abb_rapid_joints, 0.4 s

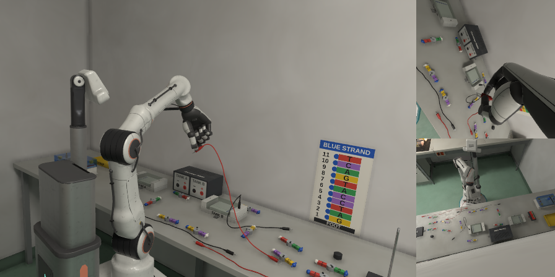R joints -24 -19 91 -45 96 -43, 440 90 368, 1 -42 -91, 87 45 -20, 0, tips 25 52 154, 26 79 157, 9 64 89, -14 61 79, -31 59 72. Torso joints 318. Base. Camera -521 -884 720, 71 68 -21, 70 -71 7
MoveAbsJ [-23.8,-19.1,91.0,-45.2,96.0,-43.1], vmax, fine, tool0;
g_MoveTo 0.0;
Set_thumb [25.1,52.4,154.2];
Set_index [25.8,79.0,157.1];
Set_middle [9.0,64.3,88.6];
Set_ring [-14.3,61.3,79.1];
Set_little [-31.1,59.2,71.9];
Set_torso [318.4];
Set_base [0.0,0.0,0.0];

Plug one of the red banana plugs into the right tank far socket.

MoveAbsJ [-37.2,-12.4,86.4,-59.5,89.1,-26.2], vmax, fine, tool0;
Set_thumb [26.1,64.3,148.8];
Set_index [27.9,66.1,149.8];
Set_middle [8.9,64.4,88.6];
Set_ring [-14.9,61.2,79.2];
Set_little [-30.1,58.6,72.8];
